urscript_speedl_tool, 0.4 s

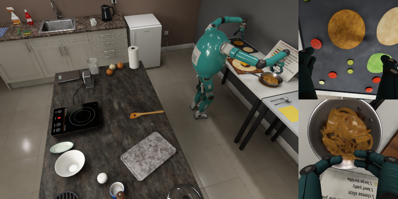R 1332 1181 1654, 0 100 0, -55 0 83, 23, tips 0 -21 130, 12 19 131, -12 19 131. L 1224 1176 2463, 0 100 0, 37 0 -93, 126, tips 0 84 140, 12 -82 141, -12 -83 142. Base. Camera 2151, 0 69 72, 100 0 0

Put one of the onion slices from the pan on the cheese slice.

speedl(in_tool([-0.014, 0.050, 0.039, 0.00, 0.00, -1.00]), a=5) # right
rq_move(226) # right
set_thumb([0.000, 0.004, 0.000]) # right
set_index([0.000, 0.001, 0.000]) # right
set_middle([0.000, 0.001, 0.000]) # right
speedl(in_tool([0.000, 0.000, 0.000, 0.00, 0.00, 0.00]), a=5) # left
rq_move(0) # left
set_thumb([0.000, 0.000, 0.000]) # left
set_index([0.000, 0.000, 0.000]) # left
set_middle([0.000, 0.000, 0.000]) # left
set_base([0.000, 0.000, 0.000])
